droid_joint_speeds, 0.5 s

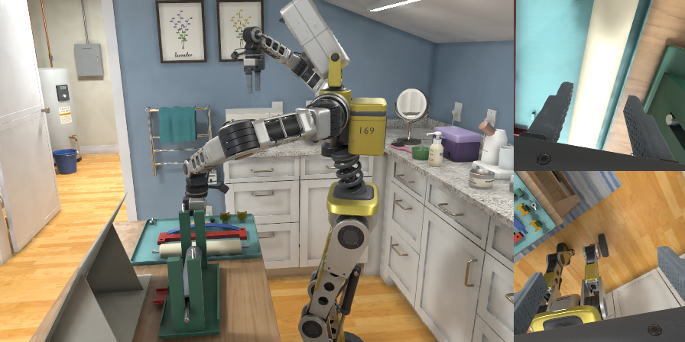R joints 125 50 -87 98 -62 115 -125, 380 -238 482, 0 0 -100, 0 -100 0, 110. L joints 88 56 -115 100 -96 64 66, 426 284 90, 0 0 -100, -34 94 0, 52. Torso joints 466. Base. Camera -62 1388 635, 25 -93 -28, -97 -25 -2

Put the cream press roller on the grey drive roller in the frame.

[0.00, 0.00, 0.00, 0.00, 0.00, 0.00, 0.00, 0.00, -0.07, -0.04, -0.01, -0.05, -0.03, -0.06, 0.01, 0.52, 0.000, 0.000, 0.000, 0.000]
